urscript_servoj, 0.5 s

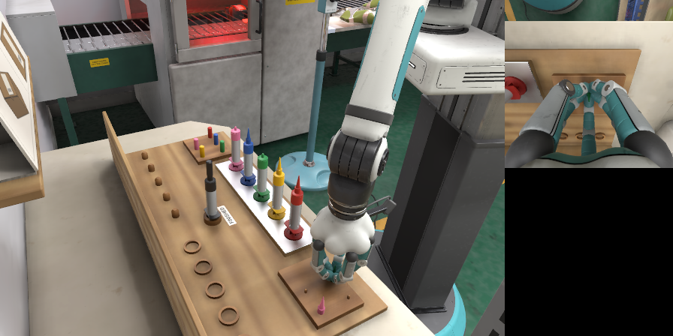R joints -55 55 99 0 26 -5, 365 432 47, 0 0 -100, 51 86 0, 2, tips 0 -9 146, 9 -3 146, 5 8 146, -5 8 145, -9 -3 146. Torso joints 789. Base. Camera 554 879 588, -7 -82 -56, -100 8 1
servoj([-0.9532, 0.9624, 1.7209, 0.0051, 0.4551, -0.0849])
rq_move(251)
set_thumb([0.000, -0.009, 0.146])
set_index([0.009, -0.003, 0.146])
set_middle([0.005, 0.008, 0.146])
set_ring([-0.005, 0.008, 0.145])
set_little([-0.009, -0.003, 0.146])
set_torso([0.789])
set_base([0.000, 0.000, 0.0000])

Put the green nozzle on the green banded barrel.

servoj([-0.9393, 0.7833, 1.8091, 0.0047, 0.5470, -0.0981])
rq_move(255)
set_thumb([0.000, 0.003, 0.139])
set_index([-0.008, 0.003, 0.135])
set_middle([-0.004, -0.006, 0.135])
set_ring([0.005, -0.006, 0.135])
set_little([0.006, 0.002, 0.135])
set_base([0.000, 0.000, 0.0002])
